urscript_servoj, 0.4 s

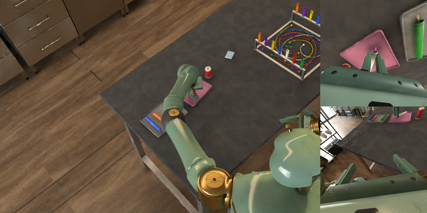R joints 62 36 -69 109 -100 52 -50, 436 30 104, 0 86 -50, 100 0 0, 109. L joints 91 43 -100 48 111 -73 44, 649 448 31, 25 7 -97, -27 96 0, 14. Torso joints 315. Camera -343 149 1399, 53 26 -81, 23 -96 -16
servoj([1.0874, 0.6231, -1.2031, 1.8939, -1.7461, 0.9001, -0.8684]) # right
rq_move(2) # right
servoj([1.5955, 0.7443, -1.7538, 0.8449, 1.9351, -1.2727, 0.7597]) # left
rq_move(223) # left
set_torso([0.315])

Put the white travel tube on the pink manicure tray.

servoj([1.0874, 0.6218, -1.2035, 1.8928, -1.7456, 0.9006, -0.8698]) # right
servoj([1.5927, 0.7387, -1.7911, 0.8444, 1.9387, -1.2297, 0.7493]) # left
rq_move(255) # left
